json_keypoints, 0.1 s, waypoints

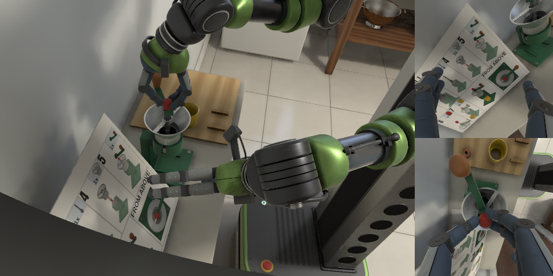R 522 99 237, -1 0 -100, -99 -12 1, 11, tips 0 -15 145, 12 11 146, -12 15 147. L 463 298 228, 79 -19 -58, -58 -53 -62, 126, tips 0 75 145, 12 -74 147, -12 -74 147. Base. Camera 444 651 782, -2 -64 -77, -100 -6 7
{"right": {"points": [522.6, 99.0, 357.4, 537.1, 100.8, 237.3, 506.2, 96.9, 237.5], "thumb": [0.0, -15.0, 145.3], "index": [11.5, 11.4, 146.3], "middle": [-11.5, 15.1, 146.8]}, "left": {"points": [368.0, 320.0, 298.0, 420.7, 259.3, 182.8, 505.5, 336.0, 273.7], "thumb": [0.0, 75.2, 145.4], "index": [11.5, -74.1, 146.5], "middle": [-11.5, -74.1, 146.5]}, "base": [0.0, 0.0, 0.000]}

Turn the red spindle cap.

{"right": {"points": [521.9, 99.3, 363.2, 531.1, 95.0, 243.2, 512.8, 103.3, 243.1], "thumb": [0.0, 1.7, 137.6], "index": [11.5, 0.6, 141.5], "middle": [-11.5, 1.3, 141.8]}, "left": {"points": [368.0, 320.7, 298.0, 420.4, 259.5, 182.9, 505.5, 336.3, 273.6]}, "base": [0.7, -0.6, 0.000]}
